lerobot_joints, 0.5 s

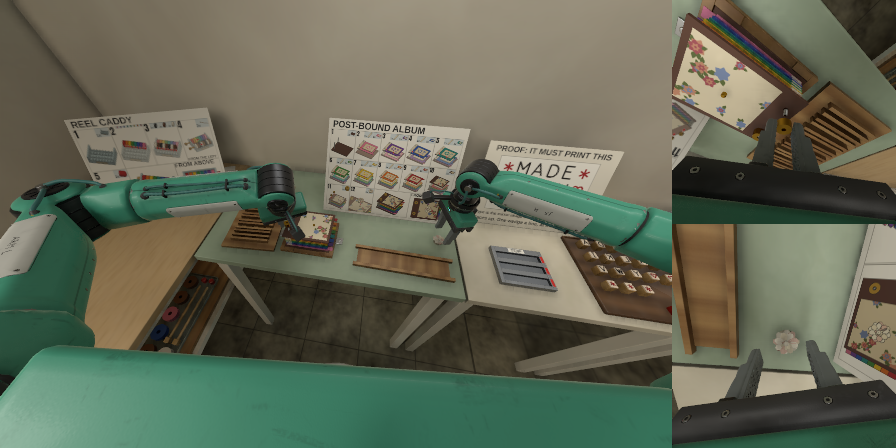R joints 76 55 -88 105 -101 83 -48, 564 -296 852, 1 0 -100, 99 15 1, 52. L joints 76 42 -85 121 58 -94 101, 539 171 900, 33 13 -93, -39 92 -1, 18. Torso joints 606. Camera 132 4 1392, 64 4 -77, 6 -100 0
{"right_j1.pos": 76.2, "right_j2.pos": 54.9, "right_j3.pos": -87.6, "right_j4.pos": 104.9, "right_j5.pos": -100.6, "right_j6.pos": 83.1, "right_j7.pos": -48.2, "right_grip.pos": 47, "left_j1.pos": 76.0, "left_j2.pos": 42.1, "left_j3.pos": -85.5, "left_j4.pos": 121.0, "left_j5.pos": 57.6, "left_j6.pos": -94.4, "left_j7.pos": 100.6, "left_grip.pos": 16, "t1.pos": 606.2}

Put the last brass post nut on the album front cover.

{"right_j1.pos": 76.2, "right_j2.pos": 54.9, "right_j3.pos": -87.6, "right_j4.pos": 104.9, "right_j5.pos": -100.6, "right_j6.pos": 83.1, "right_j7.pos": -48.2, "right_grip.pos": 47, "left_j1.pos": 75.3, "left_j2.pos": 41.9, "left_j3.pos": -85.8, "left_j4.pos": 121.6, "left_j5.pos": 56.8, "left_j6.pos": -94.4, "left_j7.pos": 101.4, "left_grip.pos": 12, "t1.pos": 606.2}
